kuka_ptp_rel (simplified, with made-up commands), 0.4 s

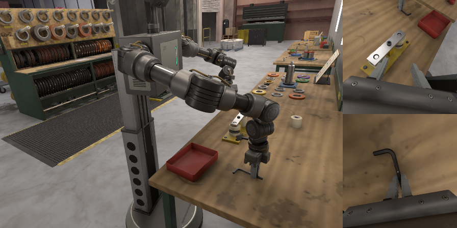R joints 79 26 -105 71 -68 -3 157, 581 -260 12, 0 0 -100, 36 93 0, 9. L joints 53 58 -70 132 -47 -15 -108, 406 155 136, 21 -68 -71, -96 -29 0, 60. Torso joints 854. Base. Camera 577 -1005 592, -38 83 -40, 92 39 -7

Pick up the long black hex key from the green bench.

R: PTP_REL {A1 0.72, A2 0.38, A3 0.41, A4 1.11, A5 -0.88, A6 0.02, A7 0.63}
R: GRIP(0.3)
L: PTP_REL {A1 -0.02, A2 0.03, A3 0.00, A4 0.07, A5 0.02, A6 -0.05, A7 0.00}
